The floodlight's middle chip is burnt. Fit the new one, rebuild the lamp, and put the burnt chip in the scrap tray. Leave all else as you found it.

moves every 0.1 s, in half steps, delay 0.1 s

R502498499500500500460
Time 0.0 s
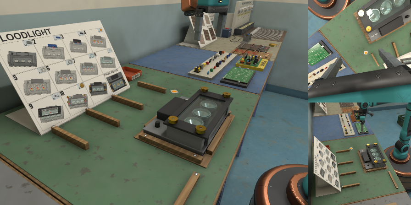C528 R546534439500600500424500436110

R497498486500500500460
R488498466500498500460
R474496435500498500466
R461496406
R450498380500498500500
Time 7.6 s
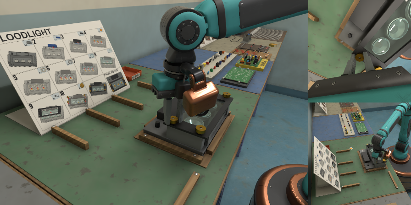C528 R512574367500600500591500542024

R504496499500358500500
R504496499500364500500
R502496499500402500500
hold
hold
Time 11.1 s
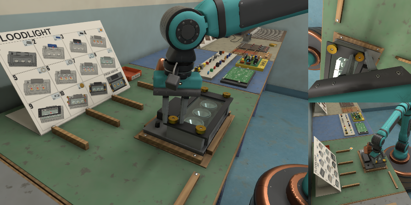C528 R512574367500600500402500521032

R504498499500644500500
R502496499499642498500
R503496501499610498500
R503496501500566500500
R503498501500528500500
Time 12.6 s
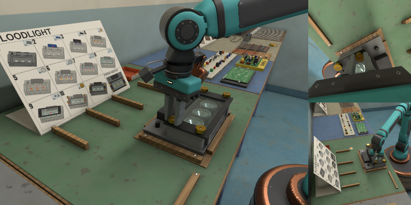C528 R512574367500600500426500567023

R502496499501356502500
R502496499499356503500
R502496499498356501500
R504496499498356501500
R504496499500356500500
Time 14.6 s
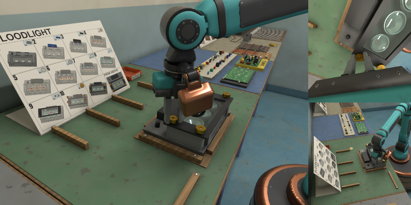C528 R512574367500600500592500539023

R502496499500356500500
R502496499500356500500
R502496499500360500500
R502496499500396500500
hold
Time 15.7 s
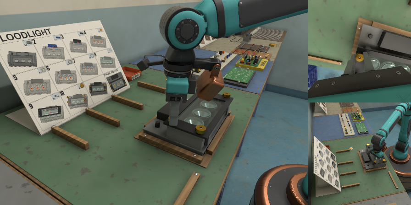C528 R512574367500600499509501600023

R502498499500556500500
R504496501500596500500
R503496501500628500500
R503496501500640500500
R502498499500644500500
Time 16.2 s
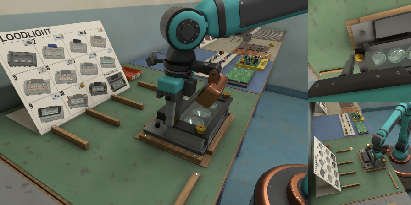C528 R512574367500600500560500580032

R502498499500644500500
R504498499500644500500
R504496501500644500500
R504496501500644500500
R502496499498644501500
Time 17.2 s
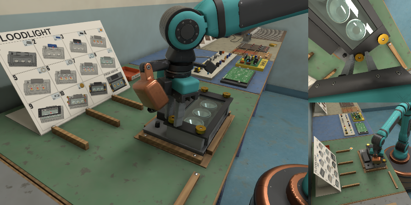C528 R512574367500600500540500408032

R503496501500644500500
R504498499500644500500
R504498499500644500500
R504498499502644499500
R502496499502644499500
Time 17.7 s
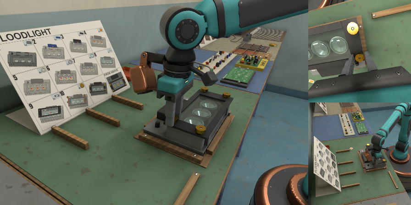C528 R512574367500600499432500426032

R502496499502644499500
R502496499500644500500
R503498501500644500500
R503498501500644500500
R503498501500644500500
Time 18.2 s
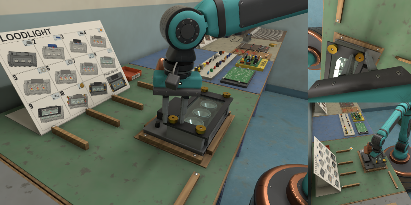C528 R512574367500600500401500511032

R502496499500646500500
R502496499500644500500
R502496499500612500500
R502498499500566500500
hold
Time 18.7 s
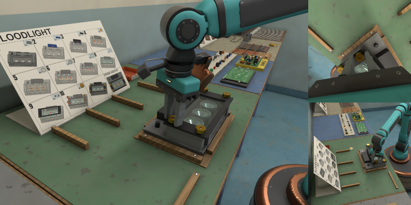C528 R512574367500600500452500588032

hold
hold
hold
R504496501500494500468
R504496499500482500500
R502496499500444500500
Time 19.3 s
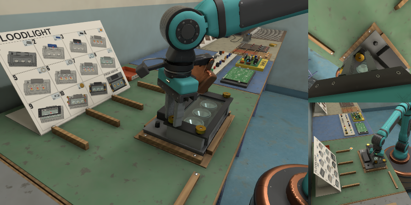C528 R512574367500600500457500590031

R502496499500402500500
R502496499500372500500
R502498499500360500500
R502498499500356500500
R502496499500356500500
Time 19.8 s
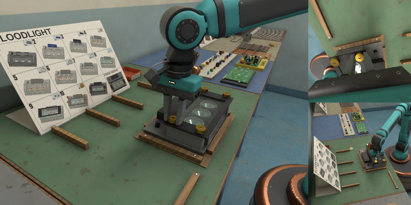C528 R512574367500600500411500545024

R502496499500356500500
R502496499500356500500
R502496499500356500500
R502496499500356500500
R502496499500356500500
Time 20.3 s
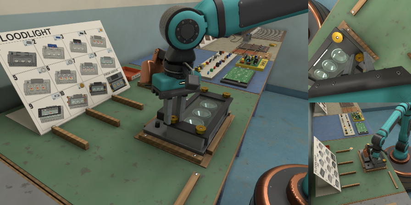C528 R512574367500600500416500446024

R502496499500356500500
R502496499500354500500
R502496499500354500500
R502496499500356500500
R502496499500356500500
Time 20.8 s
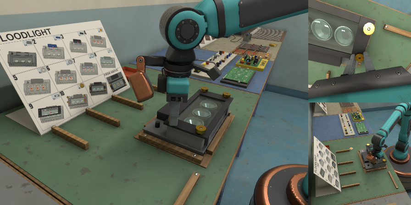C528 R512574367500600500505500400024

R502496499500356500500
R502496499500356500500
R502496499500356500500
R502496499500356500500
R502496499500354500500
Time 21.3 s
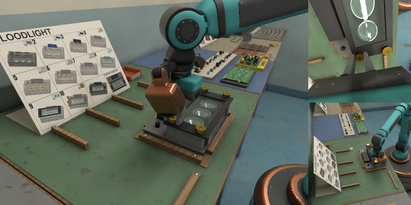C528 R512574367500600500589500454024

R502496499500354500500
R502496499500356500500
R502496499500356500500
R502496499500356500500
R502496499500356500500
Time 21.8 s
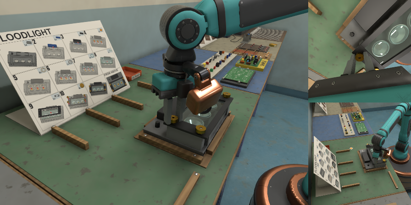C528 R512574367500600500584500554024

R502496499500356500500
R502498499500388500500
R502498499500434500500
hold
hold
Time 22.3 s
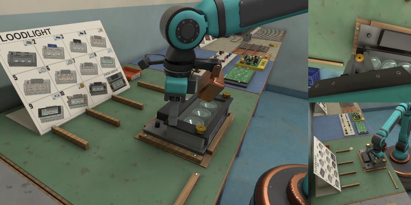C528 R512574367500600500510500599024

hold
hold
R502498499500506500510
R502498499500518500508
R502498499500556500500
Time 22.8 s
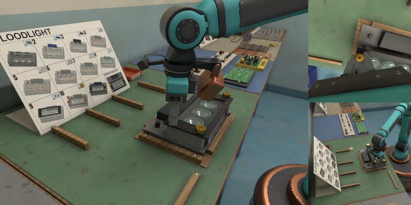C528 R512574367500600500511500599033

R504496501498596501500
R504496501498626501500
R504496501500640500500
R502496499500644500500
R502498499500644500500
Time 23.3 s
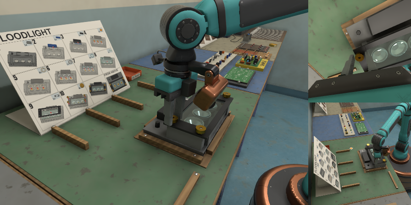C528 R512574367500600500575500566032

R502498499500644500500
R502498499500644500500
R502496499500644500500
R502496499501644502500
R503496501501644502500
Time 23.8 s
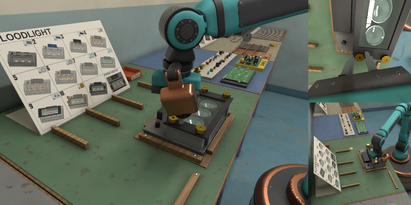C528 R512574367501600500595499468032

R504498501501644502500
R504498501500644500500
R504498499500646500500
R502496499500646500500
R502496499501644502500
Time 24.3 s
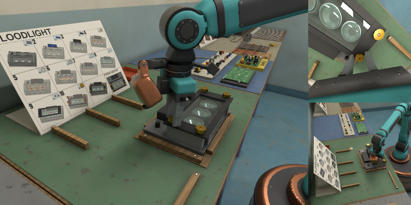C528 R512574367501600500520500402032

R502496499501644502500
R502496499501644502500
R502498499500644500500
R502498499500644500500
R502498499500644500500
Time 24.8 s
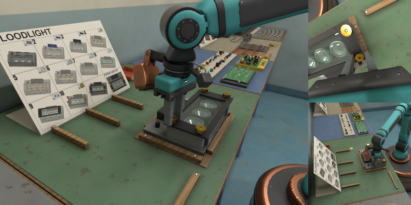C528 R512574367500600500419500442032

R502496499500644500500
R504496501500644500500
R504496501500644500500
R503498501500644500500
R502498499500646500500
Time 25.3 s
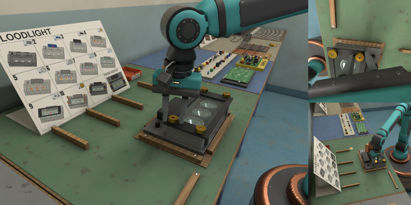C528 R512573367500600500405500531032

R502498499499644498500
R502498499499612498500
R502496499500566500500
hold
hold
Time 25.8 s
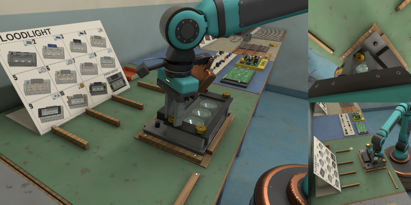C528 R512574367500600500456500590032

hold
hold
R503498501500494500468
R503498501500482500500
R503498501500444500500
R503498501500402500500
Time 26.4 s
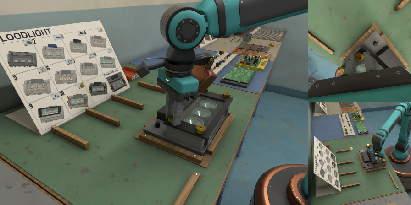C528 R512573367500600500455500589024

R503498501500372500500
R502498499500360500500
R502498499500356500500
R502498499500356500500
R503498501500356500500
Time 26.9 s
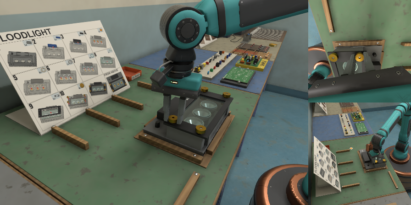C528 R512573367500600500401500516024

R503498501500356500500
R503498501500356500500
R503498501500356500500
R503498501501356502500
R502498499501354502500
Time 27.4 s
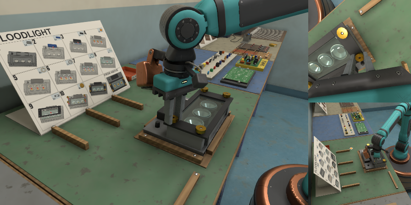C528 R512573367500600500429500430024

R502498499501354502500
R502498499500354500500
R502498499500356500500
R502498499500356500500
R502498499500356500500
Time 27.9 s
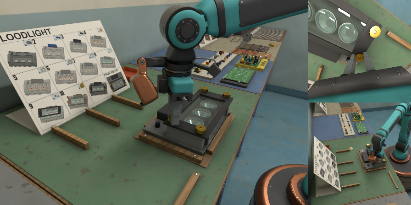C528 R512573367500600500526500403024

R502498499500356500500
R502498499500356500500
R502498499500356500500
R502498499500356500500
R502498499500356500500
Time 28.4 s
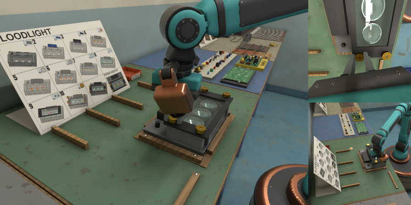C528 R512573367500600500596500473024

R502498499500354500500
R502498499500354500500
R502498499500356500500
R502498499500356500500
R502498499500358500500
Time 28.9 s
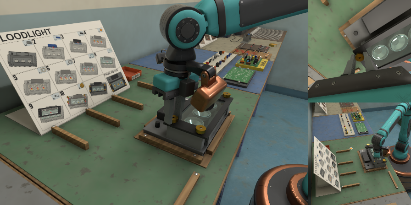C528 R512573367500600500571500570024

R502498499500388500500
R504498499500434500500
R504498499500472500500
hold
hold
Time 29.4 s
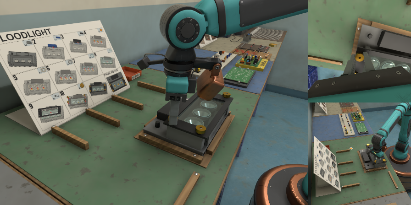C528 R512573367500600500509500600024

hold
R502498499500506500510
R502498499500518500508
R503498501500556500500
R503496501500596500500
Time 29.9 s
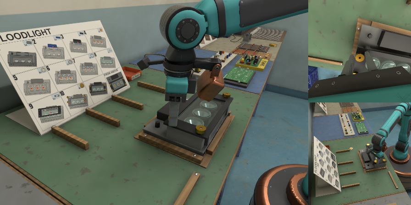C528 R512573367500600500519500598032

R504496501500626500500
R504496499498638501500
R502498499498642501500
R502498499500644500500
R503498501500644500500
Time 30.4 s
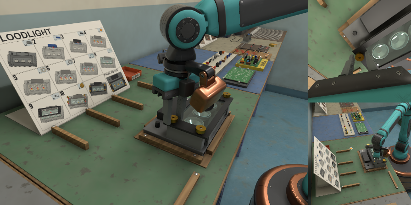C528 R512573367500600500587500550032

R502496499500644500500
R503496501500642500500
R502496499500642500500
R502498499501642502500
R504498499501644502500
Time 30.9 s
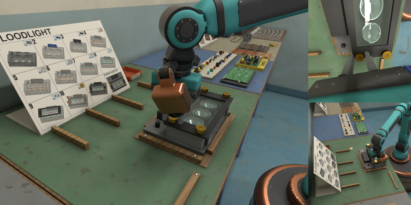C528 R512573367501600500582500442032

R504498501501644502500
R504496501500642500500
R502496499500642500500
R502496499500642500500
R502498499500644500500
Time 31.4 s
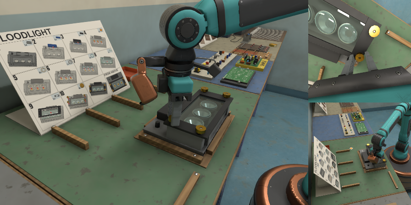C528 R512573367500600500502500400032

R502498499501644502500
R502498499501642502500
R502498499500634500500
R504496501500596500500
R503496501500554500500
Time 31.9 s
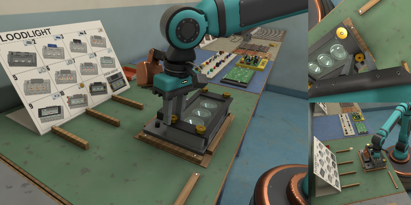C528 R512573367500600500417500445032

hold
R502498499
hold
hold
R504496499500494500468
R502496499500480500500
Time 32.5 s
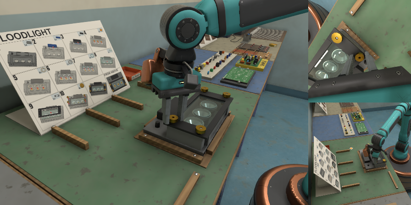C528 R512573367500600500409500458032

R502496499500442500500
R502496499500404500500
R502496499500374500500
R502496499500362500500
R502496499500358500500
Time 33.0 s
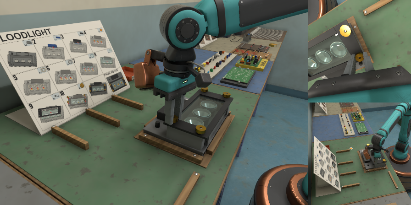C528 R512573367500600500437500422023

R502496499500356500500
R503496501500356500500
R503496501500356500500
R503496501500358500500
R503496501500358500500
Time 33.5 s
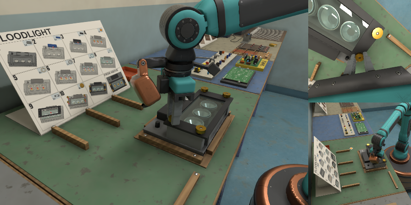C528 R512573367500600500535500406023

R502496499500356500500
R502496499500356500500
R502496499500356500500
R503496501500358500500
R503496501500358500500
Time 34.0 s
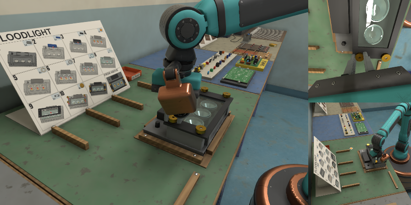C528 R512573367500600500598500482023

R503496501500356500500
R502494499500356500500
R502494499500356500500
R502494499500368500500
R502494499500408500500
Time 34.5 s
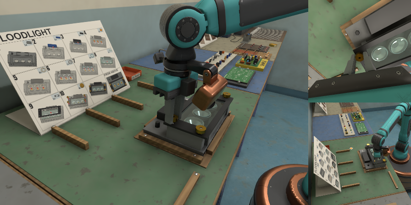C528 R512573367500600500565500576023

hold
R504496499500482500500
hold
hold
hold
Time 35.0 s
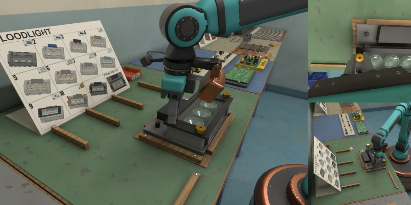C528 R512573367500600500530500595023

R503496501
R503484501
R500472500501508502500
R495462493501546502500
R488462483500588500500
R471468468500618500500
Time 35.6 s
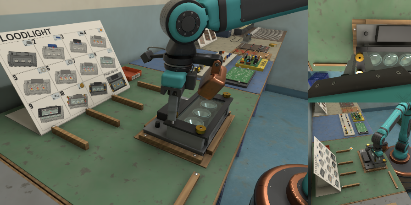C528 R512569367500600500536500593023

R458476454500630500500
R444488440500632500500
R435500432498634501500
R436526434498634501500
R445552441499634503500
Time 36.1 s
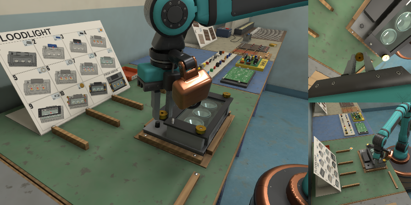C528 R503565357500600500596499529023

R461572457501634502500
R475582471501636502500
R488582483498638501500
R495576491498638501500
R499566496501608502500
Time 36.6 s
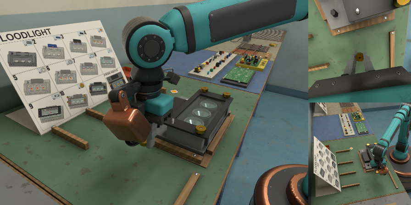C528 R494580349501600500578500437023

R501558497501564502500
R504546499
R504532499
R503520501500502500500
R502508499
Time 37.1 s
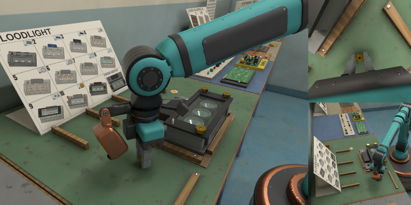C528 R494592348500600500540500408023

hold
hold
R502498499500500500517
hold
R502496499
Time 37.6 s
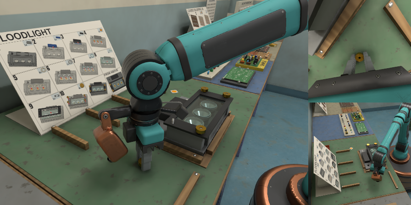C528 R494593348500600500539500408040

hold
R503492501
R503484501
R502470499
R502452499
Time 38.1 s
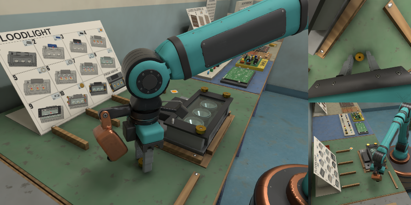C528 R494592348500600500539500408040

R504436499500512500500
R506422500500550500500
R509412501500590500500
R518404504500618500500
R533400509500630500500
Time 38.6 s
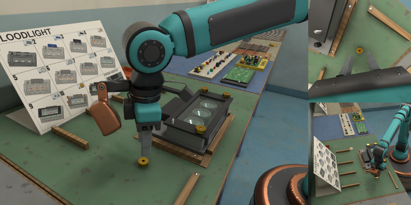C528 R494578348500600500509500400040

R554406514500632500500
R572422516500632500500
R586446520500632500500
R593466522500634500500
R591484522502634499500
